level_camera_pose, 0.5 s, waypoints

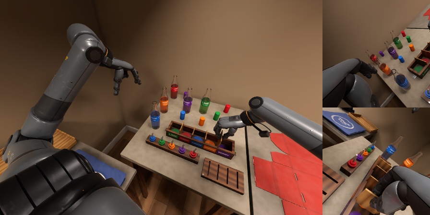R 296 505 378, -3 100 -2, -91 -2 42, 0, tips 16 39 123, 24 54 125, 6 54 124, -14 42 57. L -145 277 471, 0 100 0, -61 0 -79, 96, tips 17 13 122, 29 -106 123, 6 -107 125, -13 -40 67. Base. Head 38 40. Camera 603, 0 64 77, 100 0 0
R574626345497600498409498542000t500500500i500500500m500500500r500500500 L464569368500600500439500421096t500500500i500500500m500500500r500500500 B500500500 E500500

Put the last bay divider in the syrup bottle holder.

R574633344497600498409498542000t502514495i499492497m500494497r500499500
